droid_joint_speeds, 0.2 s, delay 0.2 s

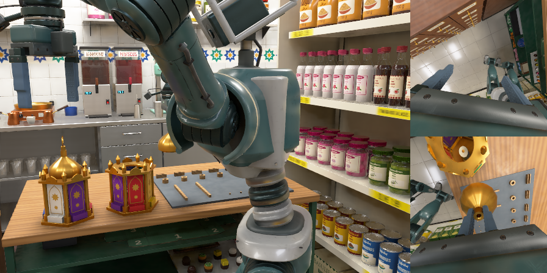R joints 73 74 -57 99 88 -107 -14, 422 -427 295, 0 -1 -100, 61 -79 0, 20. L joints 9 124 20 109 133 -102 28, 305 359 484, 0 0 -100, 0 -100 0, 110. Torso joints 439. Base. Camera -164 897 538, 31 -93 -19, -95 -32 -1

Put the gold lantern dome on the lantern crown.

[0.64, -0.60, -0.71, -0.49, 0.08, 0.13, 0.21, 1.00, 0.00, 0.00, 0.00, 0.01, 0.00, 0.01, 0.00, 0.00, 0.003, 0.000, 0.000, 0.00]
